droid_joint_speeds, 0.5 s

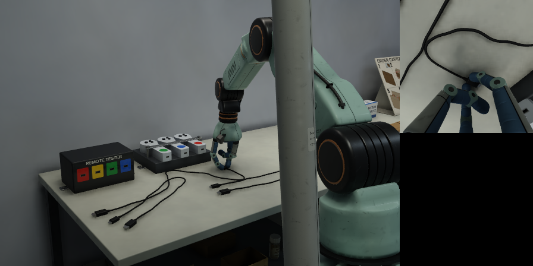R joints 18 47 71 4 54 -27, 569 -185 17, 0 1 -100, 99 12 0, 23, tips 0 28 102, 13 7 147, -14 8 147. Torso joints 258. Base. Camera -467 661 525, 78 -56 -29, -58 -82 1

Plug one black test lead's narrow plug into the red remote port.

[0.00, 0.00, 0.00, 0.00, 0.00, 0.00, 0.85, 0.000, 0.000, 0.000, 0.000, 0.003, -0.001, 0.003, 0.002, -0.002, 0.000, 0.000, 0.000, 0.000]
